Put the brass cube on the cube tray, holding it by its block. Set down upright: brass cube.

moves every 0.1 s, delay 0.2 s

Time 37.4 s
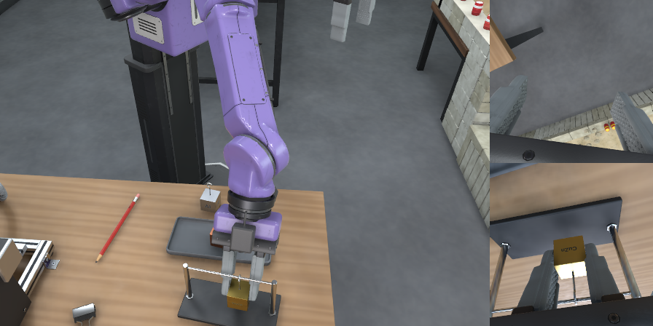C541 R503645340489588454597500478032e486549431 L557587451500600500563500578094e563537535

R500500501e480493487
R500499501e485495491
R500498500e492497496
R500496500
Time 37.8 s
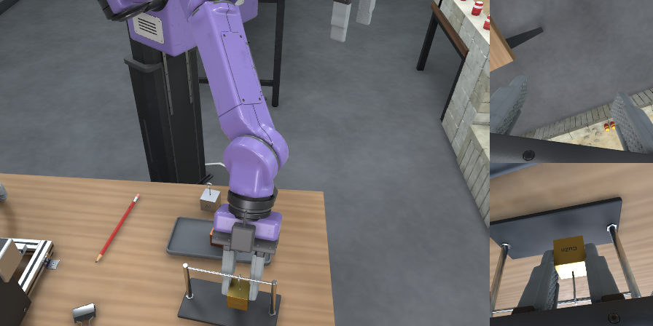C541 R503645340489588454597500478032e480547427 L557587451500600500563500578094e563537535

R501495501
R501495502
R501495503
R500495504
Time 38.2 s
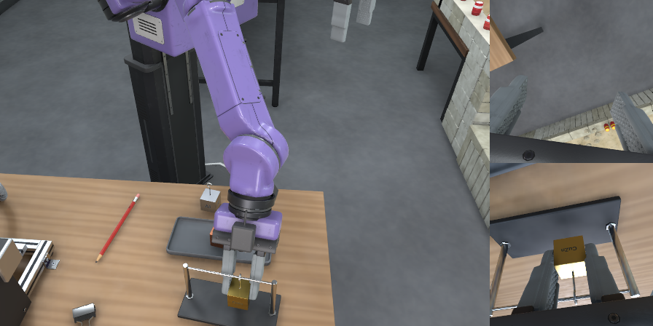C541 R503644341489588454598500478032e479546427 L558587451500600500563500578094e563537535

R501494505
R501492508
R502490510
R503488513
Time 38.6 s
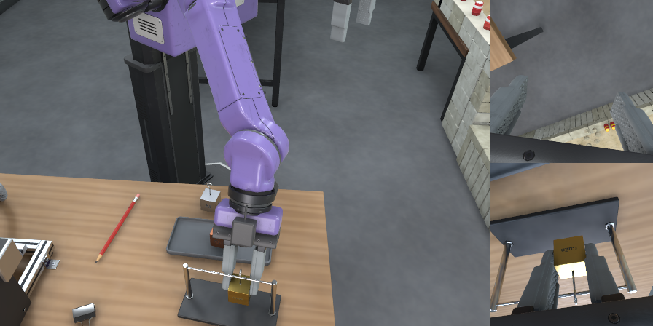C541 R503643342489588454598500478032e479545428 L557587451500600500563500578094e563537535

R504486517
R505485523
R506484531
R508485542
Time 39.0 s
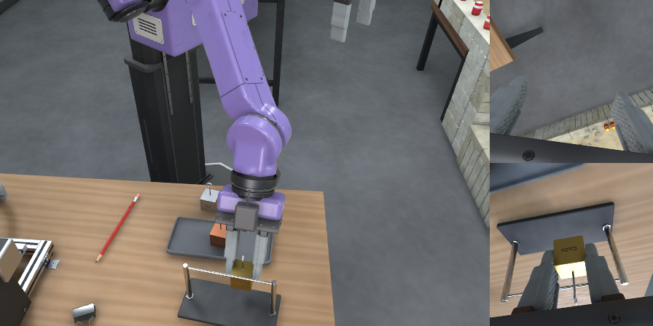C541 R504638348489588454598500478032e480539433 L557587451500600500563500578094e563537535

R510487551
R510490551
R508493544
R505496532
